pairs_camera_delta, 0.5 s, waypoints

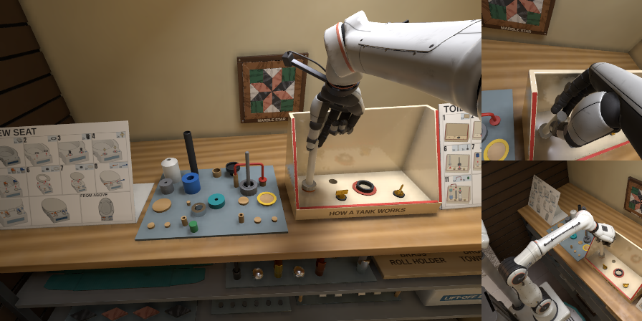R 202 -52 668, -18 81 56, 56 -39 74, 15, tips 22 49 177, 34 82 179, 9 88 178, -14 57 94, -31 56 84. Base. Camera 531, -5 -84 -54

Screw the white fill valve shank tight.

position x=-1 y=+1 z=+0 rotation rx=+1.5 ry=+22.6 rz=+14.4 grip=-15 thumb thumb_x=+1 thumb_y=+17 thumb_z=-5 index index_x=-2 index_y=-8 index_z=-4 middle middle_x=-1 middle_y=-8 middle_z=-3 ring ring_x=+0 ring_y=+0 ring_z=-7 little little_x=+2 little_y=+2 little_z=-6 | base forward=+0 left=+0 turn_left=+0.0
